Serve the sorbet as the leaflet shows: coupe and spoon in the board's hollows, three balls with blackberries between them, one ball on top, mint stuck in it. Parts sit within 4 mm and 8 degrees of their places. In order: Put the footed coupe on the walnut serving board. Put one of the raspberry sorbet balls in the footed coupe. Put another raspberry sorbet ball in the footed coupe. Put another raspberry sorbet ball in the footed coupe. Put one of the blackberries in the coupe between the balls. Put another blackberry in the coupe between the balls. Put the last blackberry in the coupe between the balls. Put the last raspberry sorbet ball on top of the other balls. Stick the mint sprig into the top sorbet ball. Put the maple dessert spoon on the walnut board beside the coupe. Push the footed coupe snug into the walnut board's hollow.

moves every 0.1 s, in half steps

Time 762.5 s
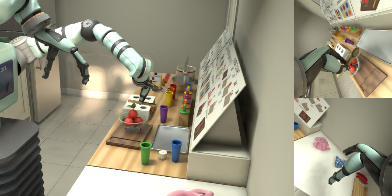C521 R455557432500600501598500482081t513490603i518589604m503590605e376547401 L499622558478597512464503407000t513470604i513453606m505463555e445555578

hold
hold
hold
hold
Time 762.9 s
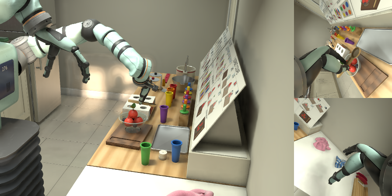C521 R455557433500600500598500482081t513490603i518589604m503590605e376547401 L499622559478597511464503407000t513470604i513453606m505463555e445555578

hold
hold
hold
hold
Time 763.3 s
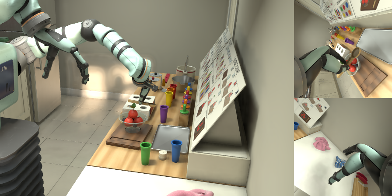C521 R455557432500600501598500482081t513490603i518589604m503590605e376547401 L499622559478597511464503407000t513470604i513453606m505463555e445555578

L482512502500498500500
L464530499502494500500
L449544497502492498500t500493498
L441554496504490497500
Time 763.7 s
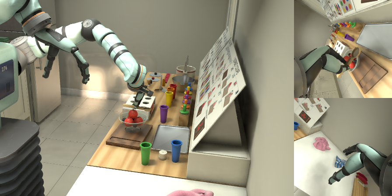C521 R455557433500600501598500482081t513490603i518589604m503590605e376547401 L492629558479597512467504406000t513470604i513453606m505463555e445554579

L441566498504490499500
L450578501502490500500
L468580504
L485576508
